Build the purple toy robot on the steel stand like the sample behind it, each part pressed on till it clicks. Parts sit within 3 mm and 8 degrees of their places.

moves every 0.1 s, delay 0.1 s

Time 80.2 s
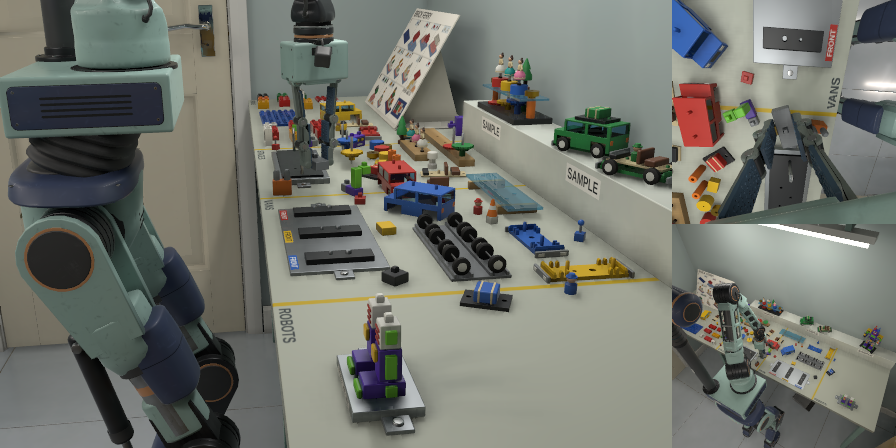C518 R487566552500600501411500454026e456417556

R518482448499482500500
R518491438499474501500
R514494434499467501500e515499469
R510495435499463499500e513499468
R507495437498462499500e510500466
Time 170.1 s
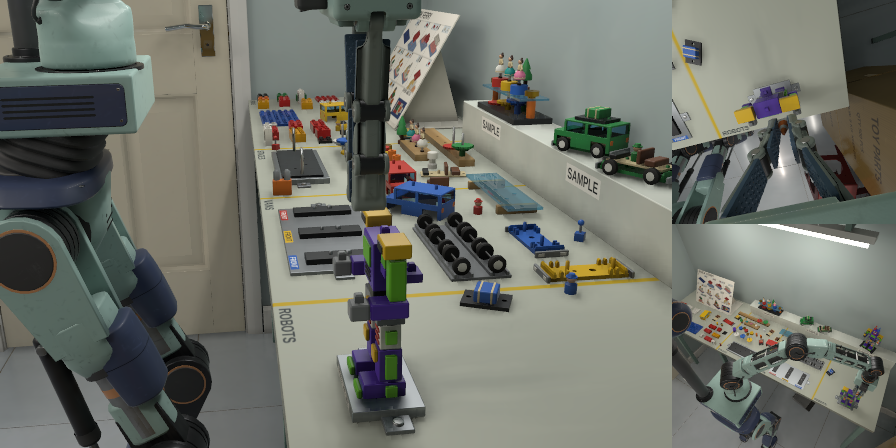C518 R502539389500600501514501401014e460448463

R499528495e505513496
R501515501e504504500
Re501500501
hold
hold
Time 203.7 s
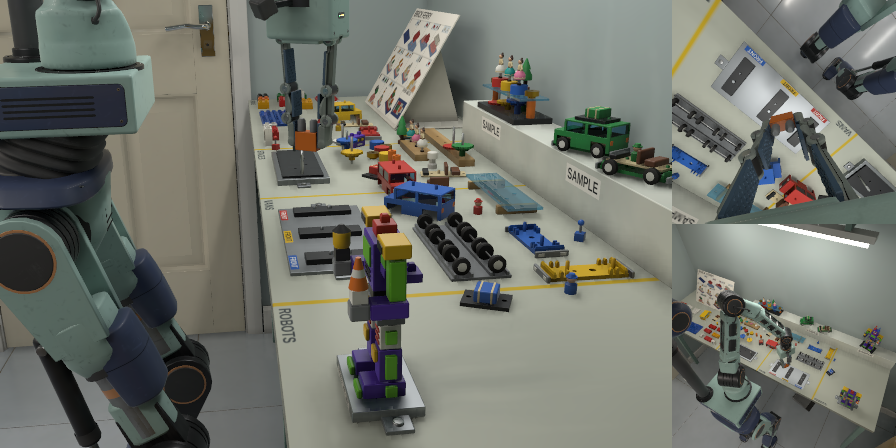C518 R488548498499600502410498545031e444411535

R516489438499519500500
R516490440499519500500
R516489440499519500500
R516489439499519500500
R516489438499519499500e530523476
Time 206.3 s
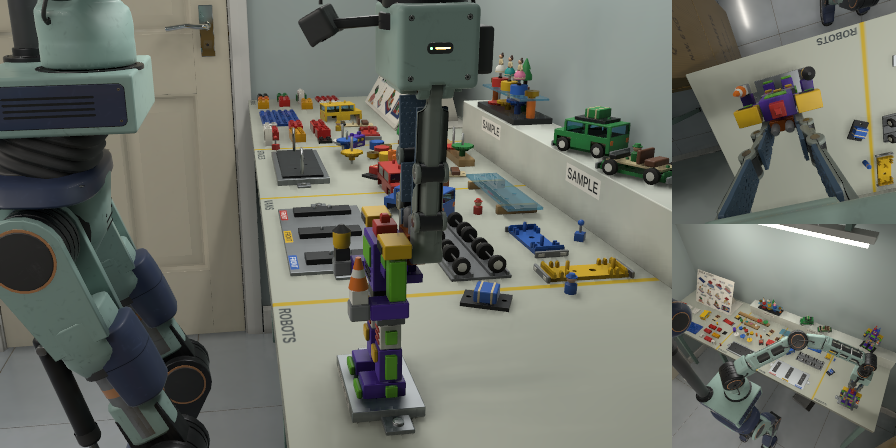C518 R514550399500600501486499599031e479461476

R500505500
R500503500
hold
hold
R500501500
R500503500
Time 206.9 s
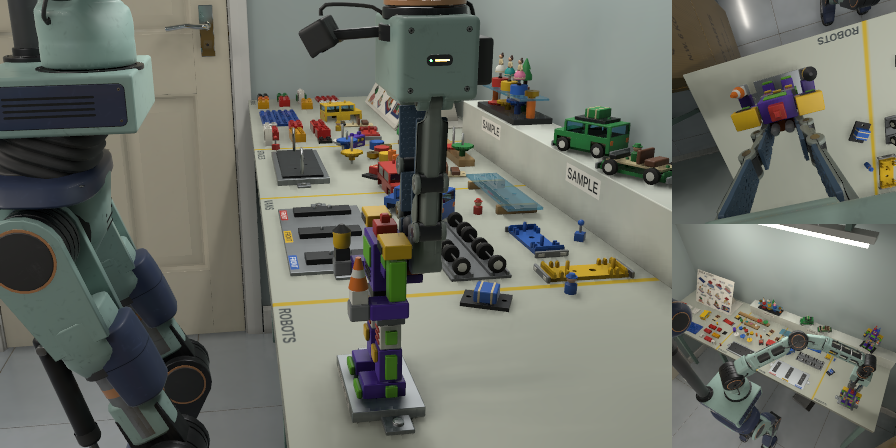C518 R514552399500600501486499599031e479462476

R500505500
R499506500
R499508500
R499510500
R500512500
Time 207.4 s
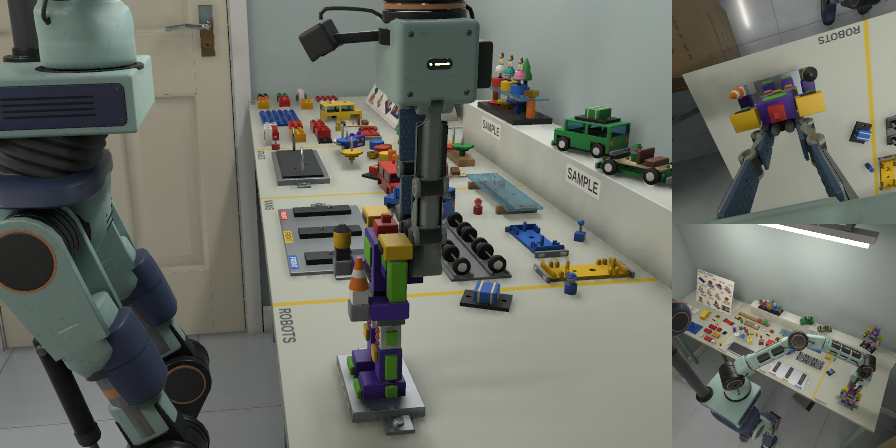C518 R514553399500600501486499599031e479462476

R499512500500500500500
hold
hold
R499506500e502504501
R499502500501500500510e502503502
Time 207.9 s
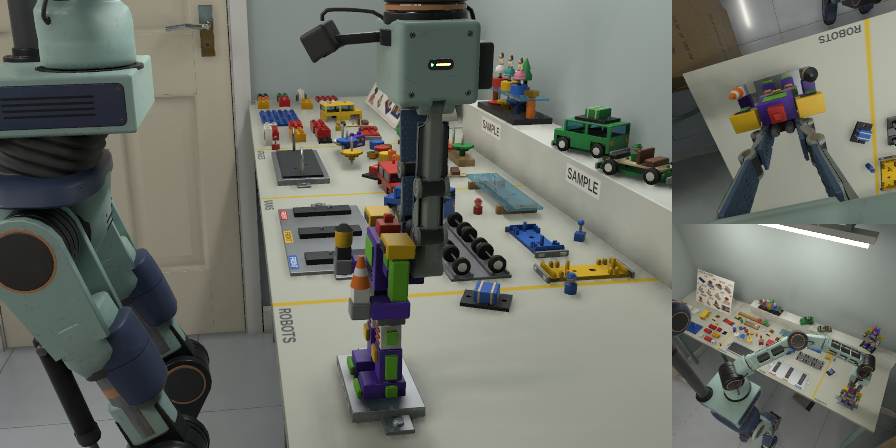C518 R515553399501600500486500599031e480462476

R499501500e501501501
hold
hold
R499497500
R500484499
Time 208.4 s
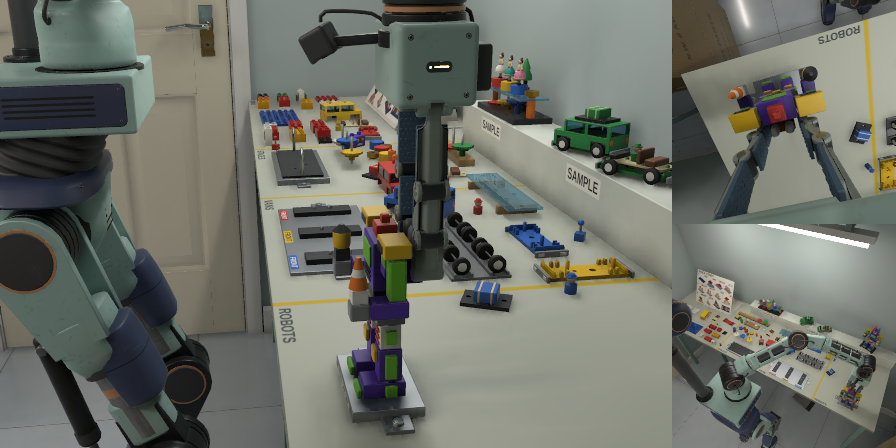C518 R514553399501600501486499599041e480463476

R500470501
R500462507
R499464518500499501503
R499476536500497501500
R499491554500495500500
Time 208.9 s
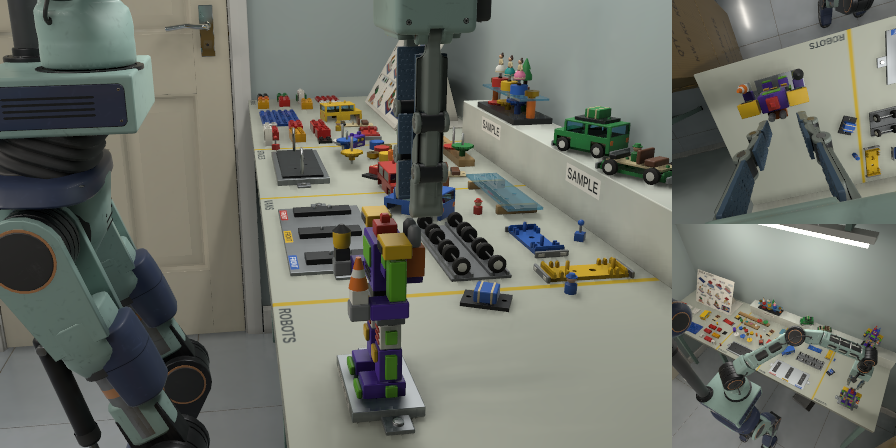C518 R514538402500600501485499599041e478454481

R499501564500493500500
R498504563500491501500e498473552
R497506562500488501500e494476548
R498506563501485501500e489477544
R498506563501483501500e486478540
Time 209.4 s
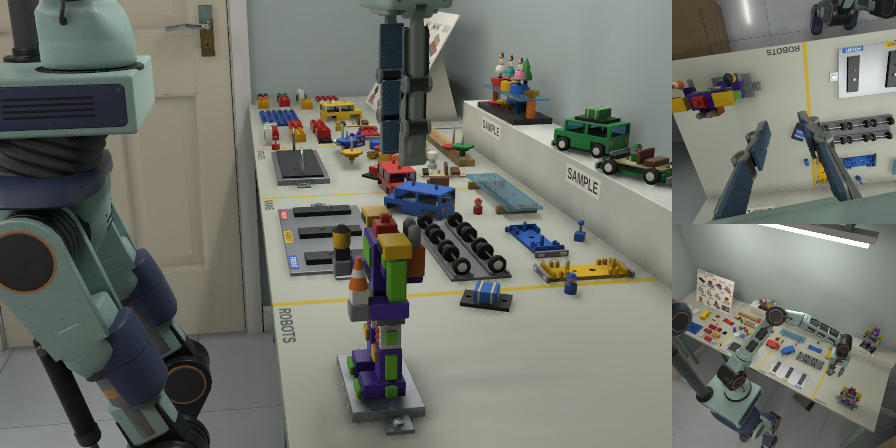C518 R513538435501600500470500595044e477436509

R499506563501481501500e483479538
R499506563501480501500
R498506564501480501500
R498506563500480500500
R498505562500480500500
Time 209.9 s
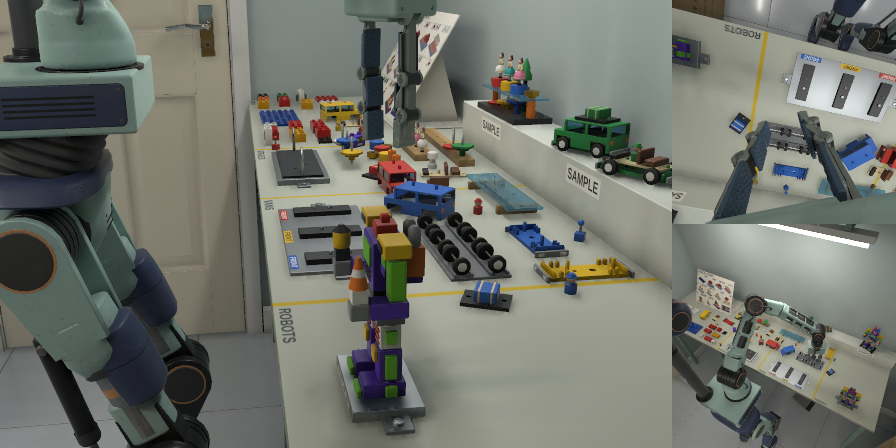C518 R511541470500600501439499579044e467425529

R498506563501480501500
R499506564501481501500
R499506562501481500500
R499505564501480500500
R498505562500480500500
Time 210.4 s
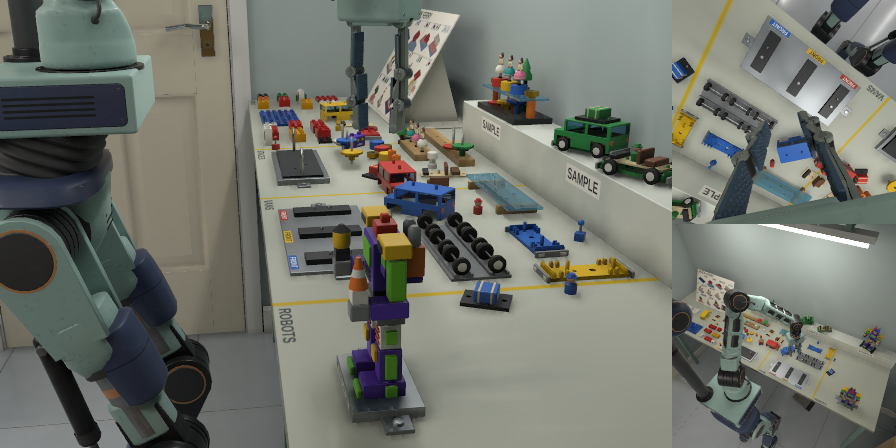C518 R510544505500600500414500550044e454418542

R498506564501480500500
R498506564501481500500
R499506563501481501500e490503522
R499506564501480500500
R498506564500480500500
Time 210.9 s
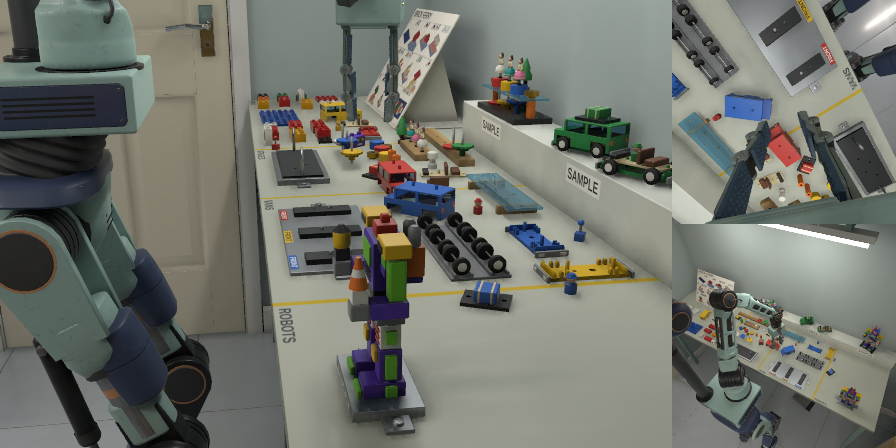C518 R508547539499600500401499515044e446417553

R498505562500480500500
R499506564501480500500
R498506563501481500500
R498505562501481500500
R498506563501480500500
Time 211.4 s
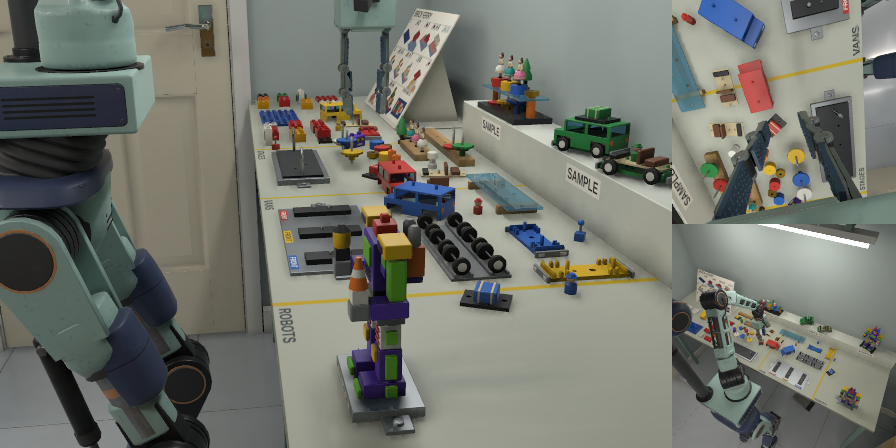C518 R507550574499600499403499477044e443422565

R499506564501480500500
R499506563501481500500
R498506563501481500500
R498506562501483500500e500524525
R498506564501485499500
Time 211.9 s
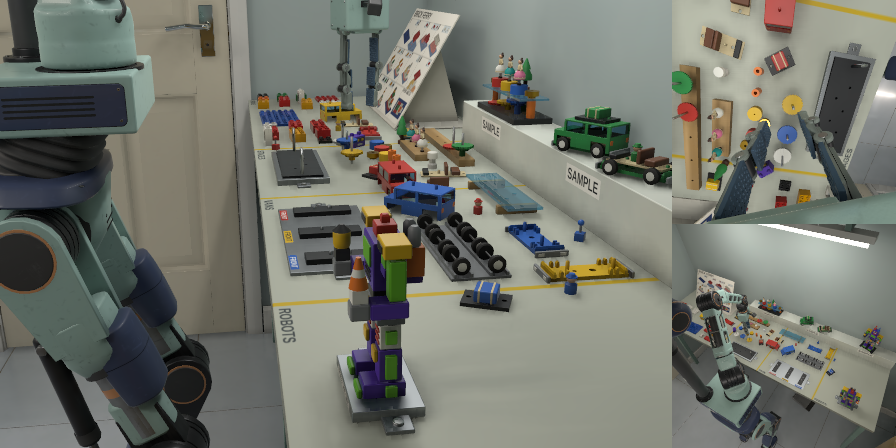C518 R505553609499600499418498443044e443431578

R499507563501488499500
R499509561501490500500
R499519554501493500500
R499529544501496500500
R499531527501498500500
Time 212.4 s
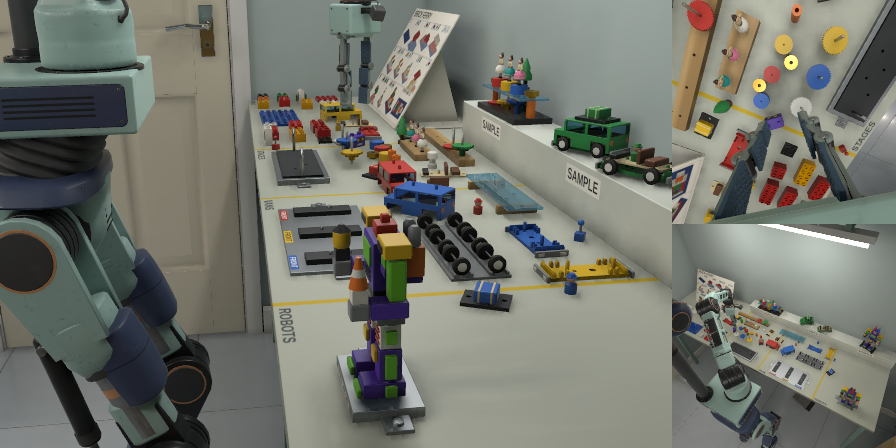C518 R504559642499600499432498426044e445450592

R501525509
R501513500
R501505499
hold
hold
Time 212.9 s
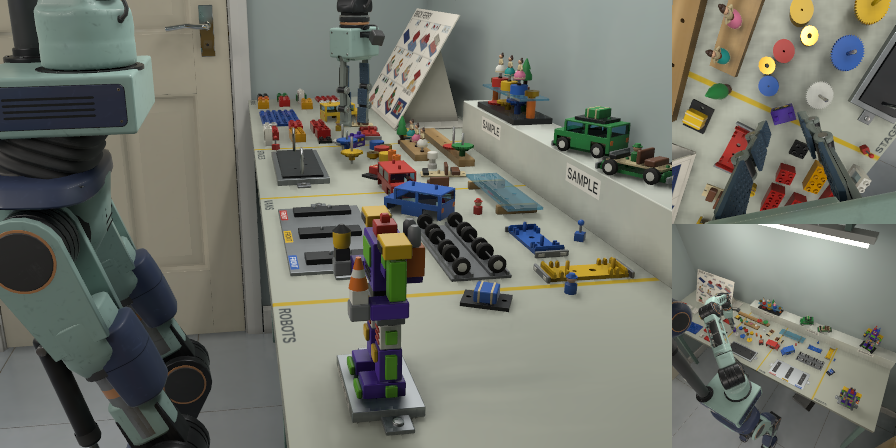C518 R504570650499600499434499425044e448461596

R500507500
R499515500
R500521500
R500521500
R500517499
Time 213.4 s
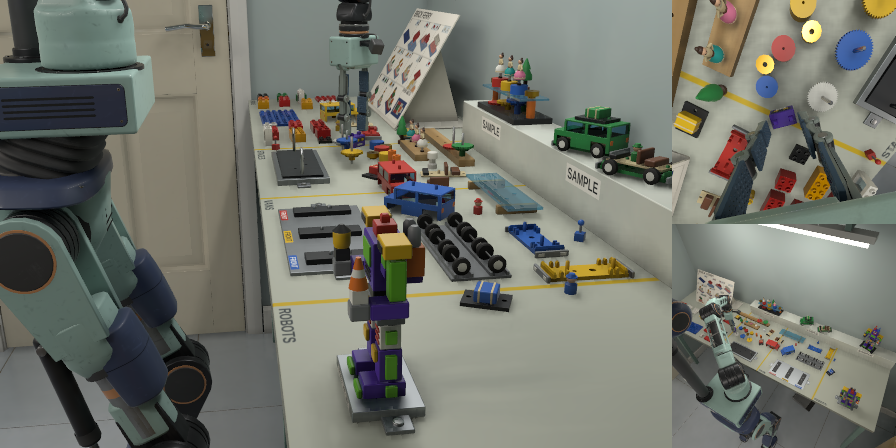C518 R503575650499600500434499425044e448464597

R501511500
hold
R500501500
R500499500500500499482
R500500500
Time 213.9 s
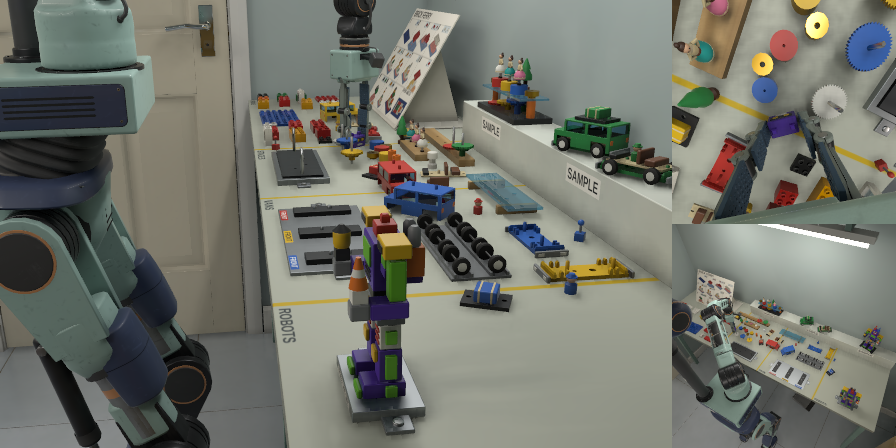C518 R504581649499600500434499425044e449467597

hold
hold
hold
hold
hold
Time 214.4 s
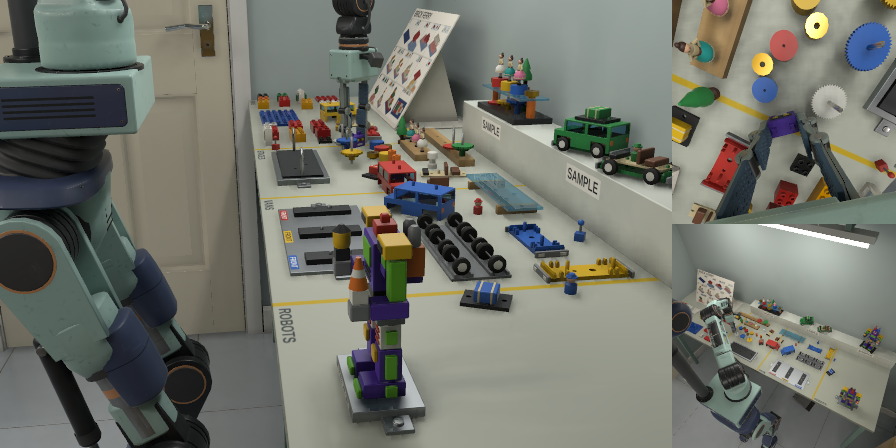C518 R504581649500600500434499425037e449467597

hold
R500484500
R500467498
R499453489500501500500
R500451476500502501500
R500461458500504501500
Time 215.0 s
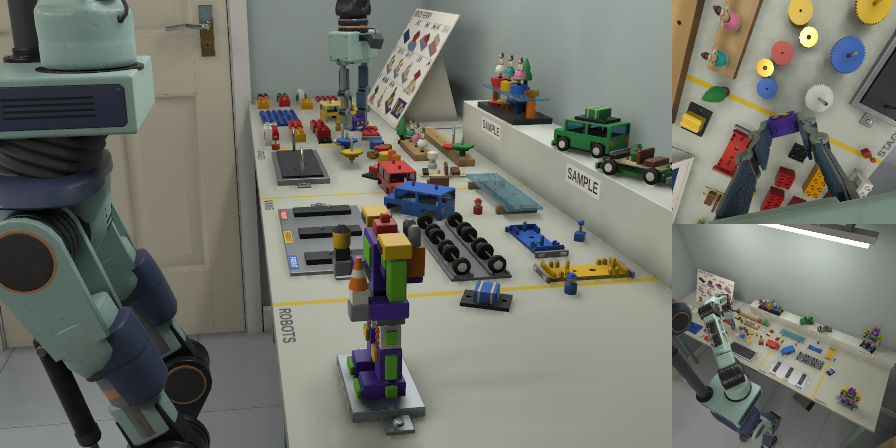C518 R504568647500600500433500425037e447457595

R500478443499507501500
R501488437499510501500e492464477
R501491434499513500500
R500493433499516500500
R500493434499518501500
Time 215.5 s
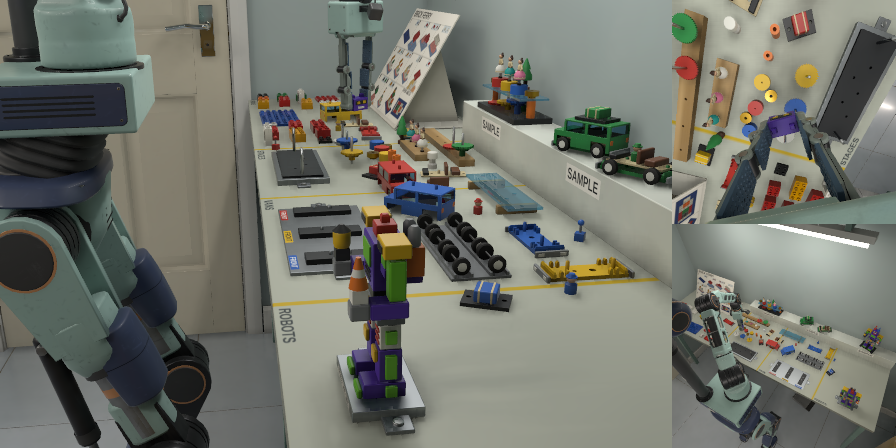C518 R504555618500600501423500437037e442434581

R501493433499519501500
R501493434499520500500
R500492435499521500500
R501492434499521500500
R501492433499520501500
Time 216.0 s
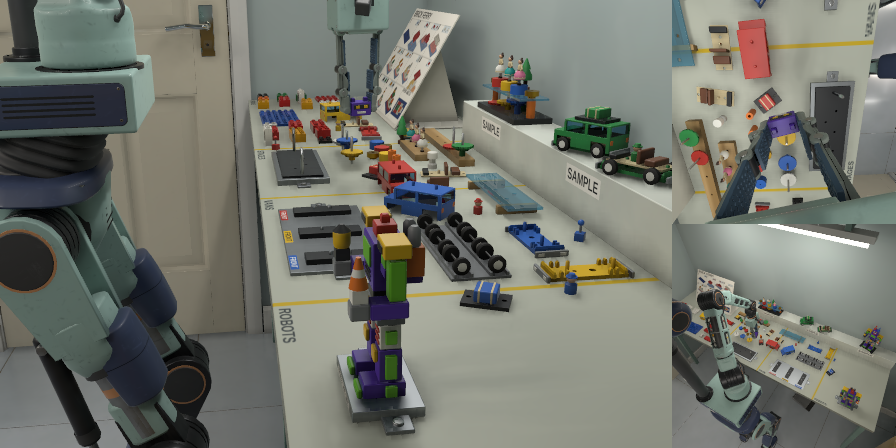C518 R505551582500600501405500469037e442422567

R501493435499520501500
R500493434499521500500
R500493436499520500500
R500492435499520500500e506496482
R501492434500521501500e508498483
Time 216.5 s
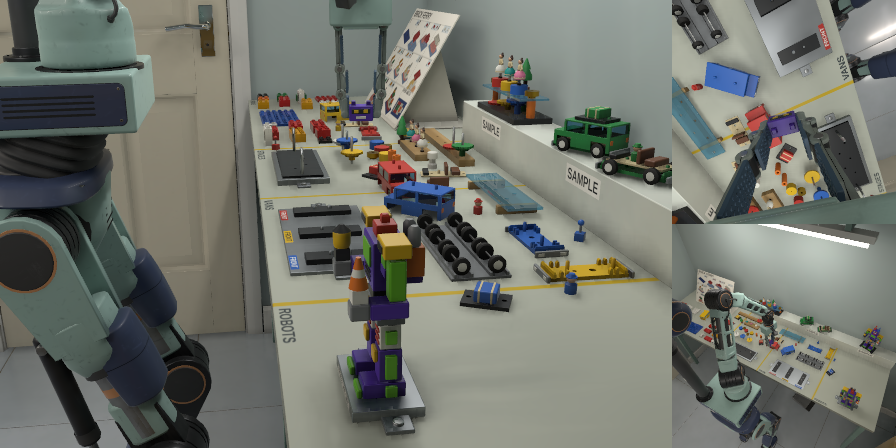C518 R505547546500600501400500507037e443416553

R501493435500520500500
R501493434499520500500
R500492435499520500500
R500492434499521500500
R500493435499520500500
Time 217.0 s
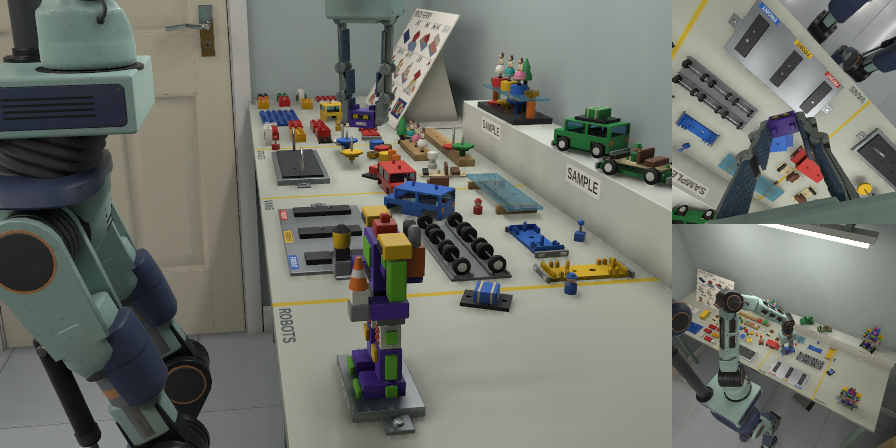C518 R506543509500600501411499545037e449415542

R501493436499520501500
R501492435499520500500
R500493435499520500500
R500493435499520500500
R501493435499520500500
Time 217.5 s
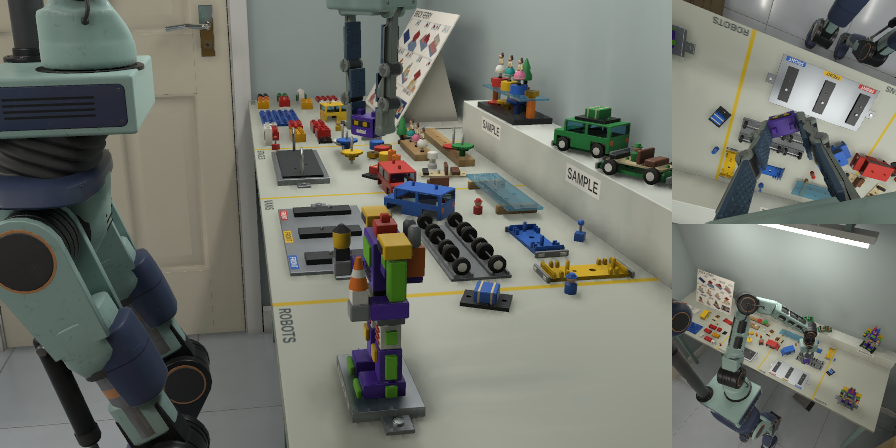C518 R507539473499600501435499576037e462421530

R501492434499521499500e524521468
R500492435499520499500
R500492435499518500500
R500493434499516500500
R500493435499513499500
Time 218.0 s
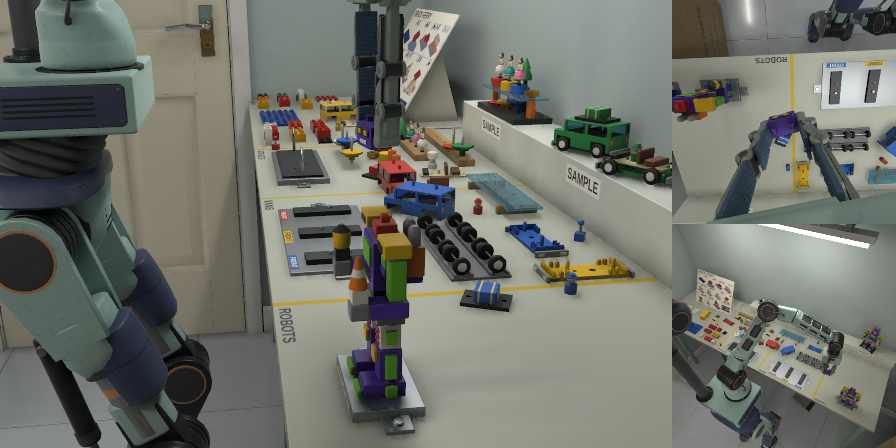C518 R507534437499600501468499595037e474433511

R501494436499510499500
R500498437499507499500
R501505443499505499500
R501514462
R501519484
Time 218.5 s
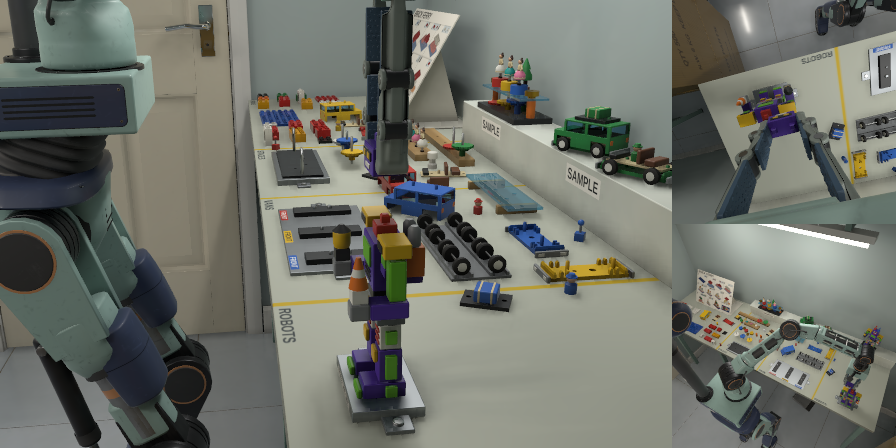C518 R508533402499600501486499599037e476449482

R502512496499500499500
R501504500
hold
hold
hold
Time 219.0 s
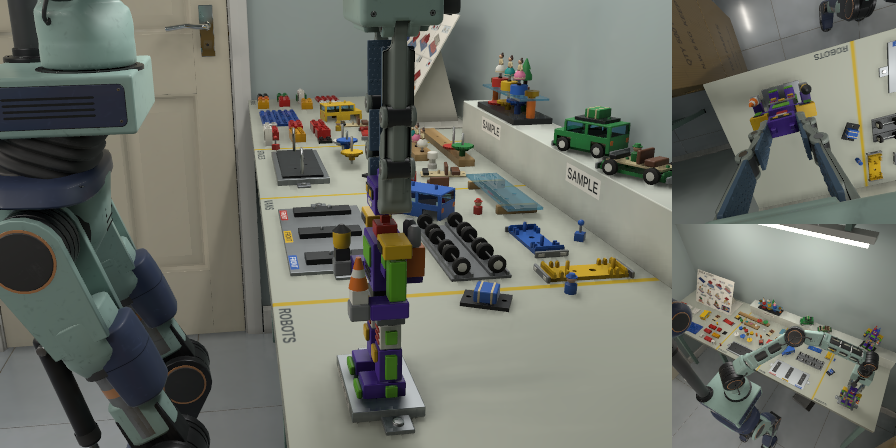C518 R508538398501600501486499599037e476453478

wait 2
R500502499
R500503499500499500500
R500505500
R500505500
hold
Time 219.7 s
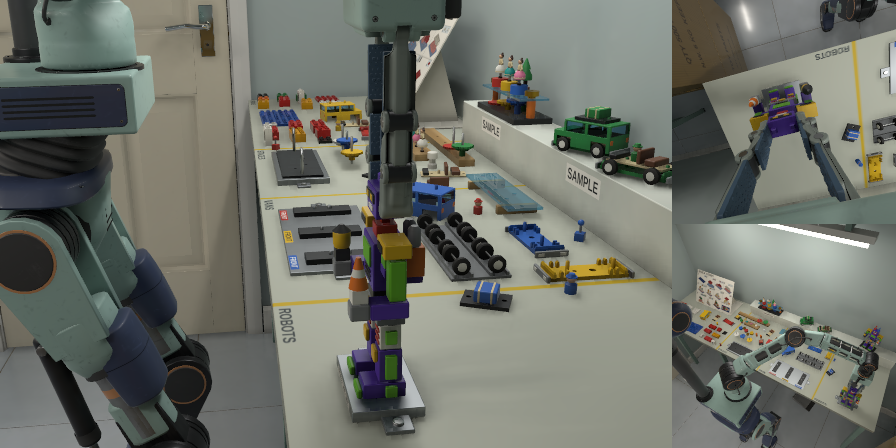C518 R508540398500600501485499599037e476454478

hold
hold
R500500501
R500503501
R500505500
R500506500
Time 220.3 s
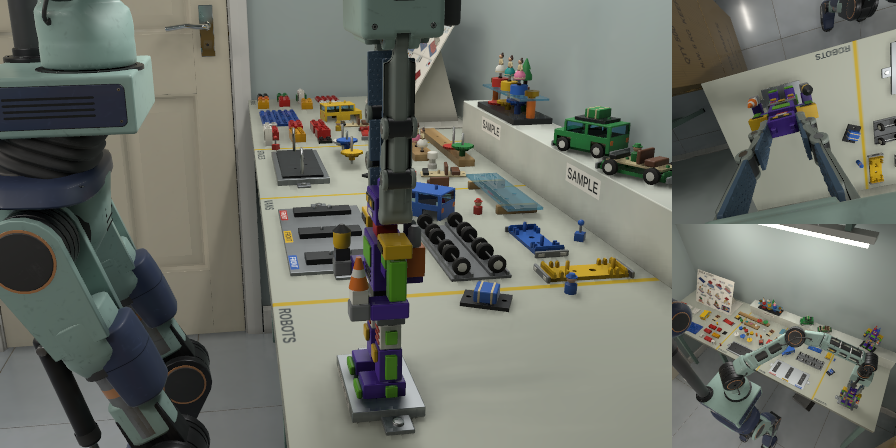C518 R508541398500600501485499599037e477454478

R500508500e504506501
R500510500
hold
hold
R500505500
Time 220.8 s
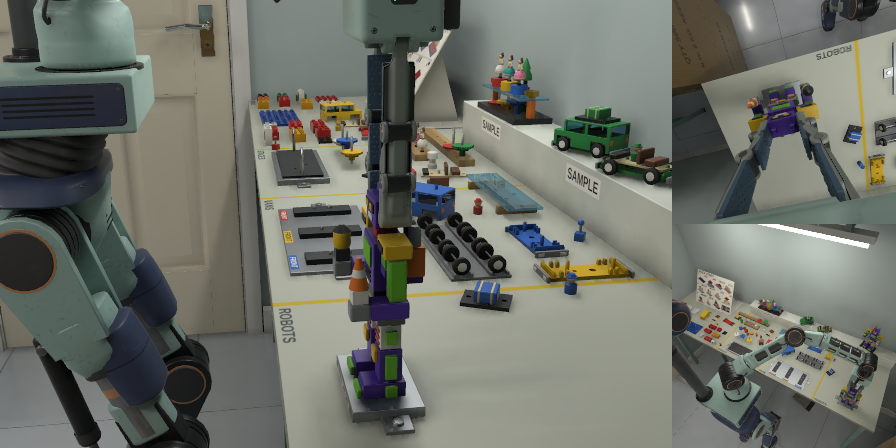C518 R508541398501600500485500599037e477455478

R500501500500500501510
R500500500
R500500500500500500500
hold
R500498500
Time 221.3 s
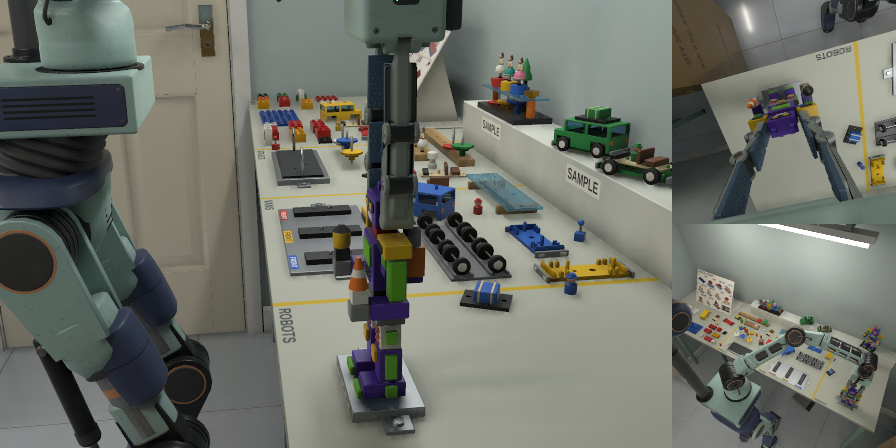C518 R508541398500600501485499599047e478455478

R500487500
R501472501500499500471
R503457505500495500500
R507450511500488502500
R516455522499476503500
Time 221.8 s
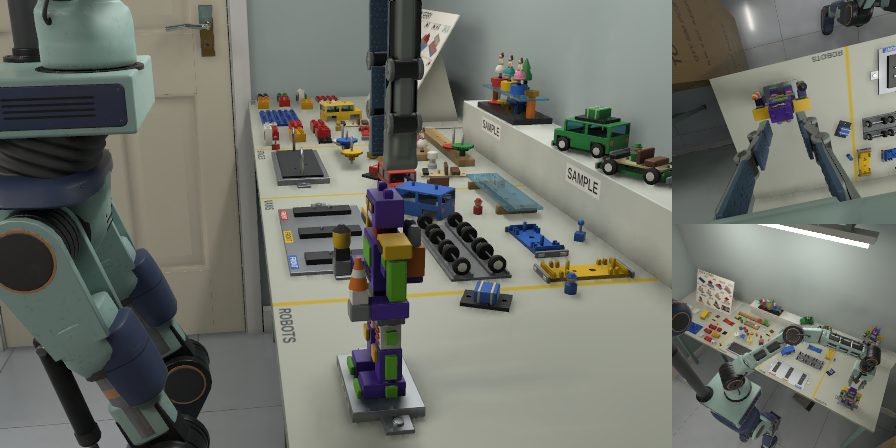C518 R509527399500600500480500598033e475450479

R524466532499467504500
R530477540498462505500
R531486542497461504500
R532491543497461503500
R532492543496461503500e504488537
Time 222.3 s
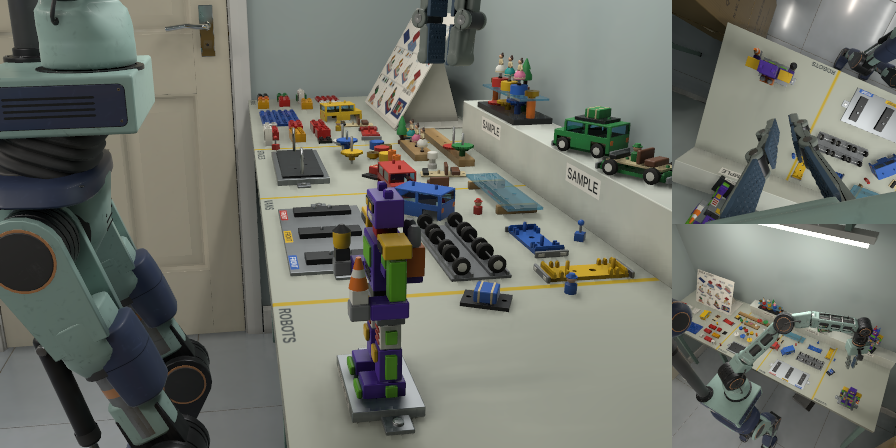C518 R523512419495600493424500565018e476441493

R532493543496461503500
R532493544496461502500
R531492542496466501500
R529493540497473500500
R524495532499483500500
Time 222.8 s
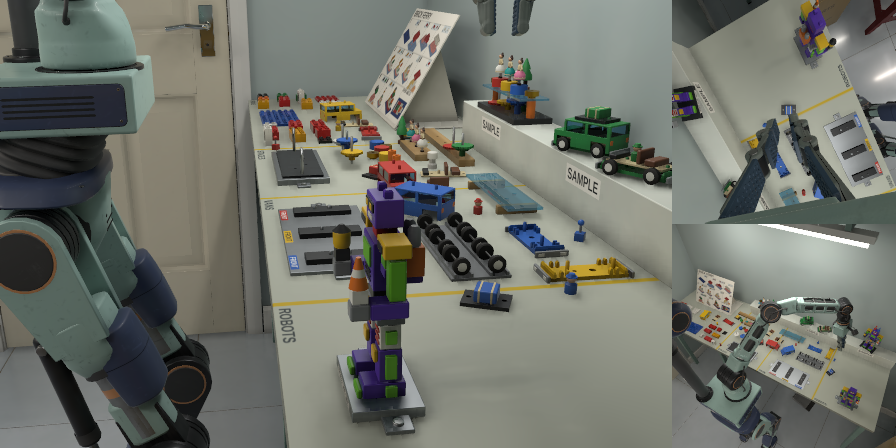C518 R540508442499598483400500502018e475433512

R518496524500492500500
R510498513
hold
hold
hold
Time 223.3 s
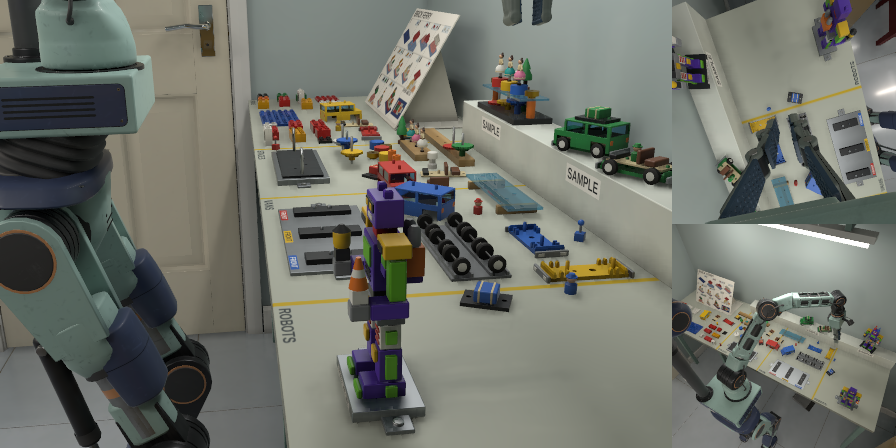C518 R546507451501598482400500490018e475433517

hold
R504507509499497500500
R509516520499492500500
R515525532498485500500
R519531539497479499500
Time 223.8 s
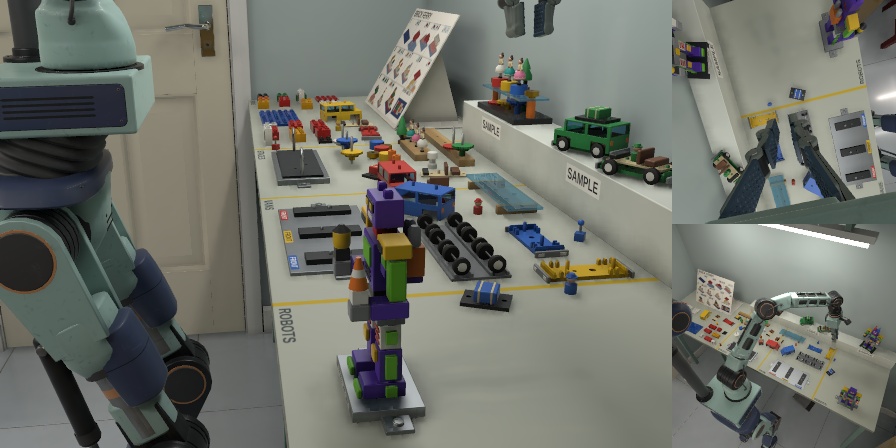C518 R549512457503598481402500482018e475433519

R520533542497476499500
R520533543498475499500
R520534542498474498500
R521536543498473498500
R521537539498475498500
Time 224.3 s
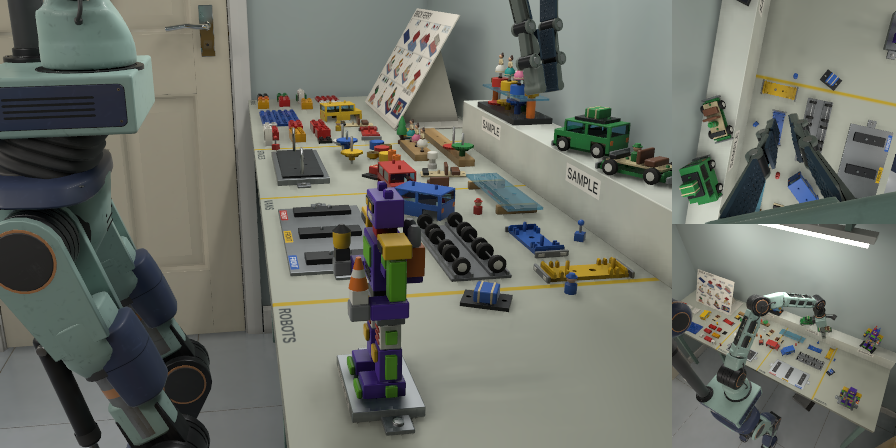C518 R559530480515597481421500439018e475433529

R521542537498475497500e509512509
R521546530499480497500
R519549523499486498500
R518551513500492499500
R516549504
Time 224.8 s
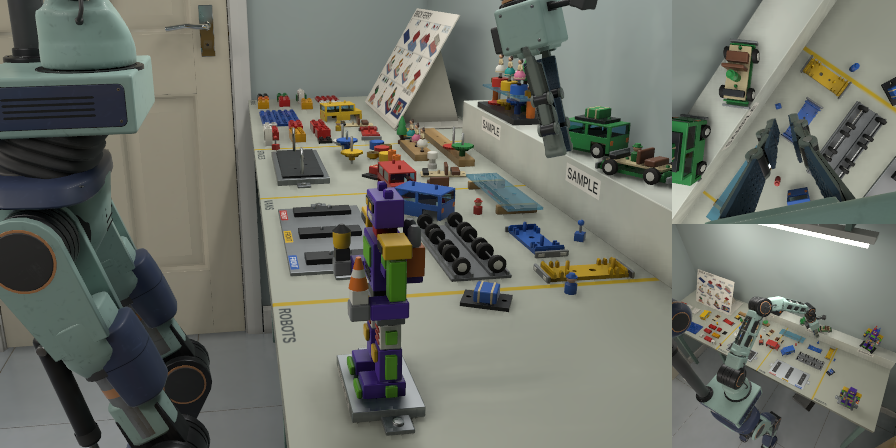C518 R570555497524596485448500414018e481441533

R511537498
R507524496
R503511498
hold
hold
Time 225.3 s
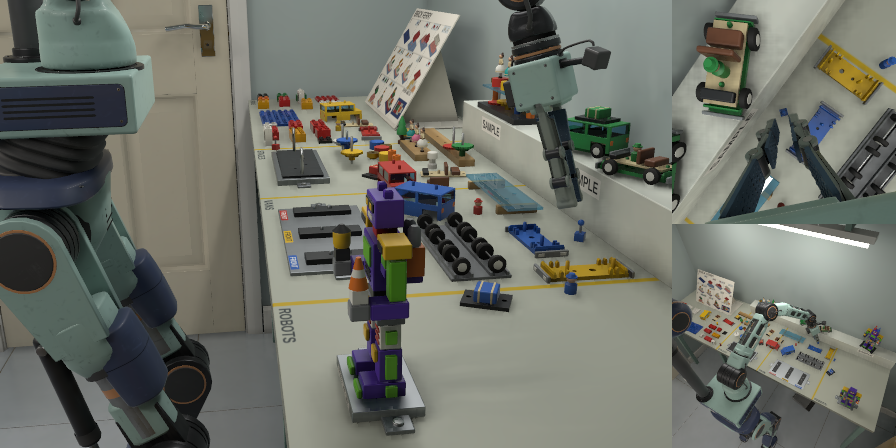C518 R575570497525596485449500414018e489454531

hold
R502507497500501500500
R504515496500502500500
R506522496500502500500
R506522496
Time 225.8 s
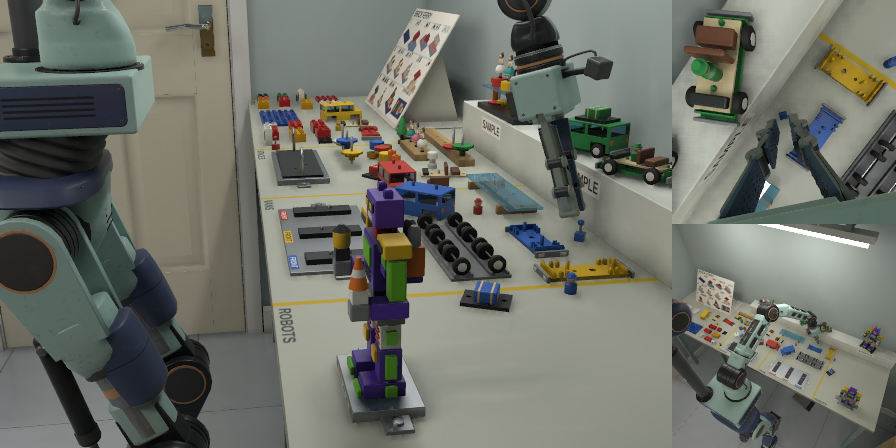C518 R576574496525596485447500415018e490457530

R504518497
R503512498
hold
hold
hold
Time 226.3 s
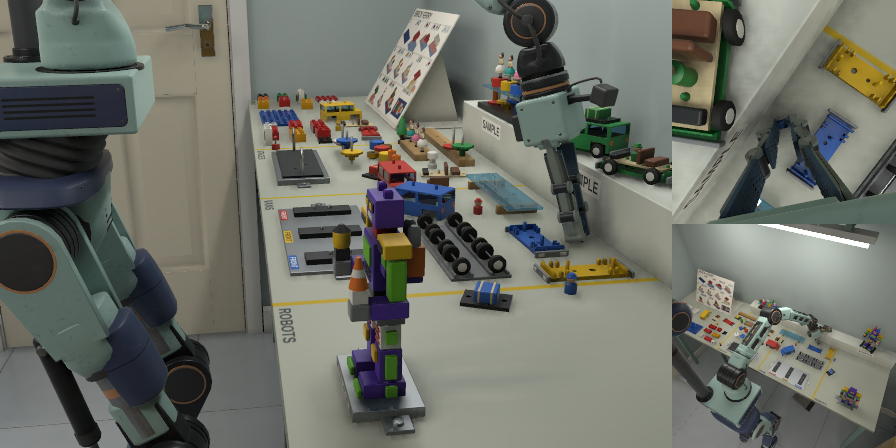C518 R578581495524596485447500415018e493464529

R500500500500500500482
hold
hold
hold
hold
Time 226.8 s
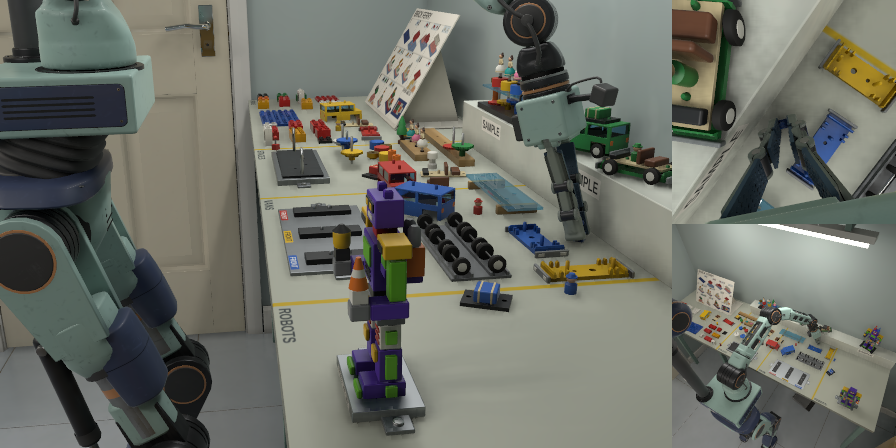C518 R578581495525596485447500415012e493464529

hold
hold
hold
R496485503
R492467505
R487451507
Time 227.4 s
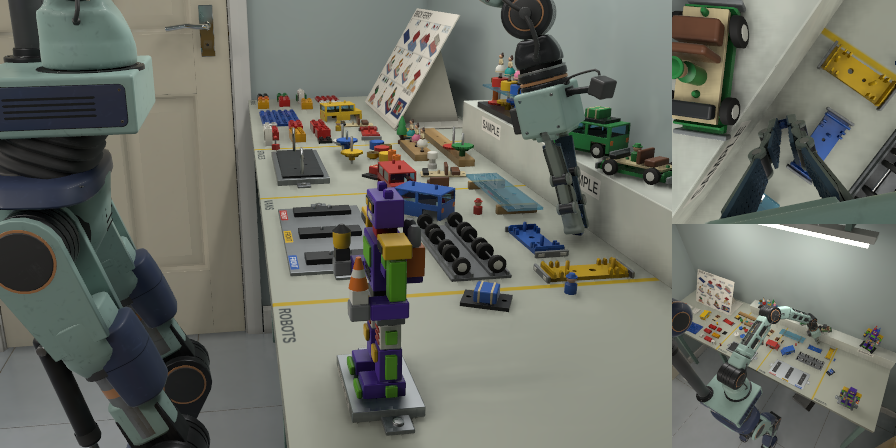C518 R577577495525596485447501415012e492461529

R483444504
R476444490500503501500
R470453474500506501500
R466465459500509501500
R465476450500513501500
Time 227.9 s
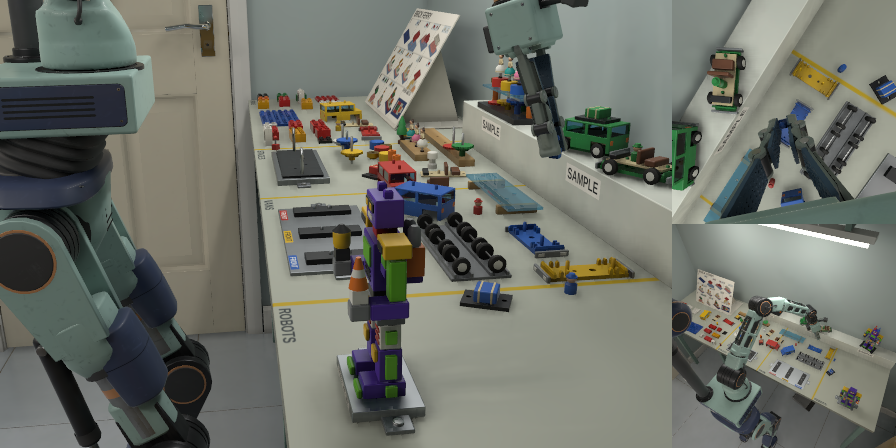C518 R564549489525596483442501418012e479438531

R466482446500515501500
R466484445500516501500e492490488
R466484446500516501500
R466484446499516500500
R466484446499516500500
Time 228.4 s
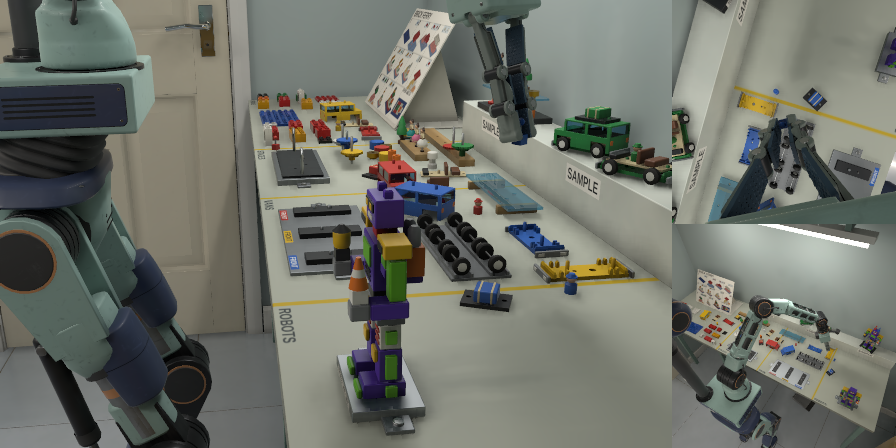C518 R546539460518596478421501438012e473430523

R466483446500516500500
R467483446500516501500
R466483445499516501500
R465484446499516500500
R466484447500515500500
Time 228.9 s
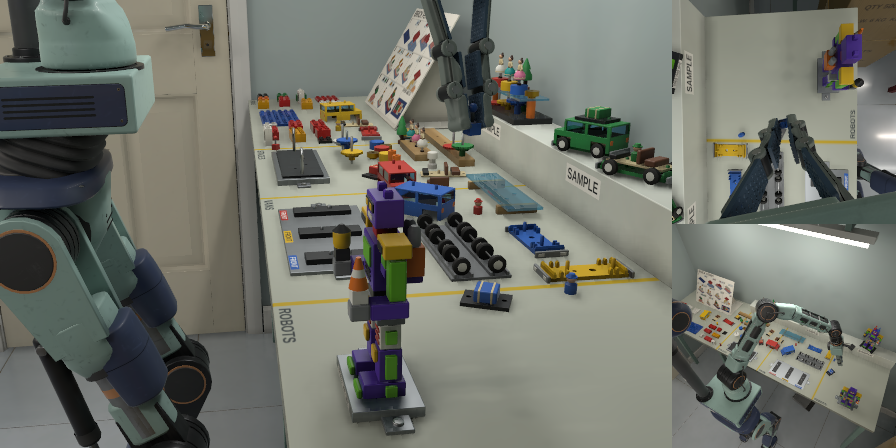C518 R527530430510596473406500465012e470428512

R466484446500514500500
R466487446499512500500
R470499451499508500500
R475512460
R485522475499501500500
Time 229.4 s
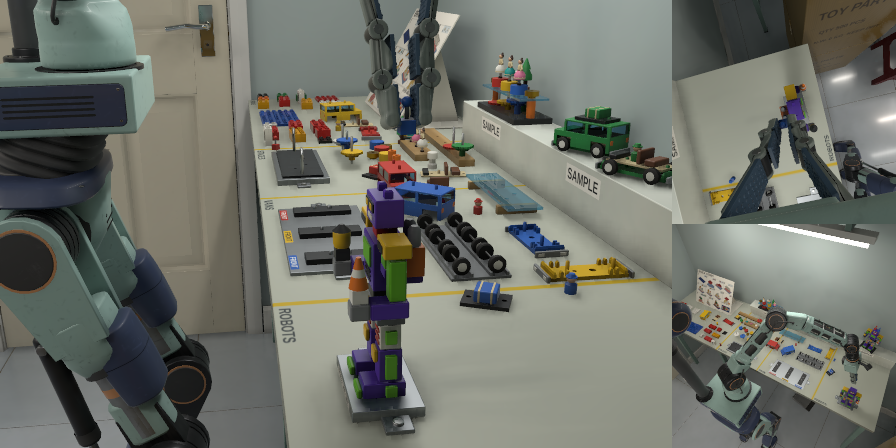C518 R510525401504596472401500486012e469431497

R494523491499501500500
R499515500
hold
hold
hold
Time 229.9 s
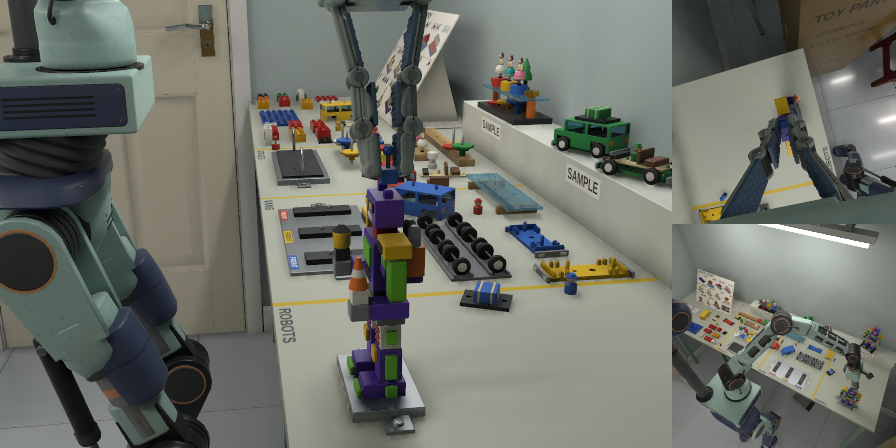C518 R507533397504596471401500487012e470434492

R501501500
R501502500500499500500
R500504500
R500505500
R500505500
hold
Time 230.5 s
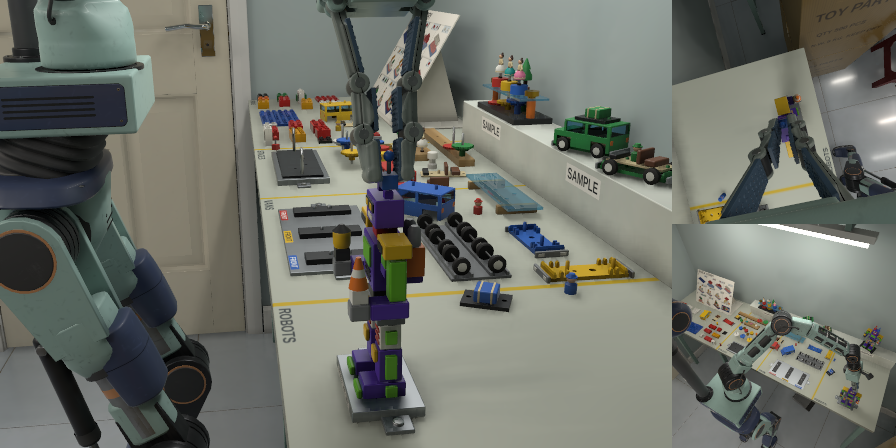C518 R507534397504596471401500486012e470435491

hold
hold
R500501500
R500503500
R500505500
R500506500e504504501
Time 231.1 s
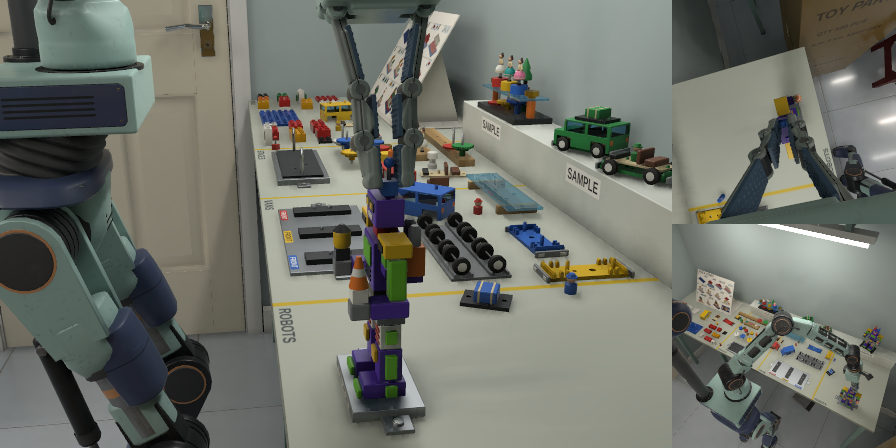C518 R507535397504596471401500486012e471435491

R500508501
R500510502
hold
hold
R500505501
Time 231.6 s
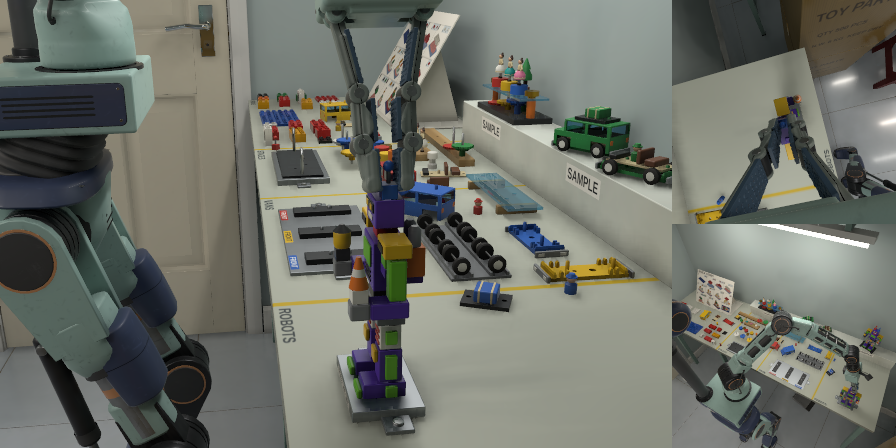C518 R507536397505595470401501486012e471436492

R500501501502500501510
hold
hold
R500500500
R500497500
